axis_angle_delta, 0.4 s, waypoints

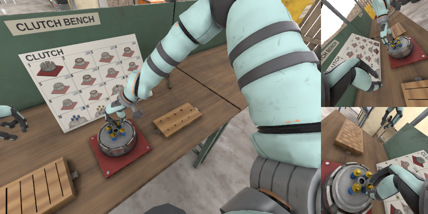R 477 -74 124, 1 0 -100, 52 86 1, 17, tips 12 25 104, 20 54 105, 5 55 105. L 477 175 222, 0 -1 -100, -61 79 -1, 5, tips 13 -27 105, 13 -52 106, 6 -37 62. Base. Head -29 41. Camera 117 -42 550, 60 -37 -71, -48 -87 5

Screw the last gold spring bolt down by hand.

right position: -0.1 0.1 0.0; rotation: 0.00 0.00 1.00 51.0; gripper: 1.4; thumb: 0.0 -0.1 0.0; index: 0.0 -0.4 0.0; middle: 0.0 -0.6 0.0
left position: 0.0 0.1 0.0; gripper: 0.6; thumb: 0.0 0.0 0.0; index: 0.0 0.0 0.0; middle: 0.0 0.0 0.0
base: 0.0 0.0 0.0
